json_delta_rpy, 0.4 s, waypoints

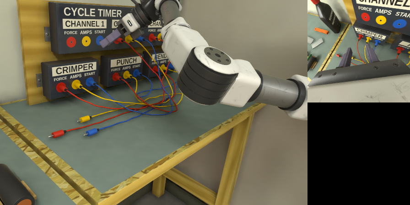R 883 -36 241, 74 18 -65, 23 -97 -1, 42. Base. Camera 474 673 378, 29 -88 -38, -93 -35 9

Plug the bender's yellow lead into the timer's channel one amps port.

{"arm": {"position": {"x": -2.3, "y": 63.2, "z": -30.0}, "rotation": {"roll": 0.3, "pitch": -0.4, "yaw": 17.6}}, "base": {"forward": 0.2, "left": 0.3, "turn_left": 0.0}}
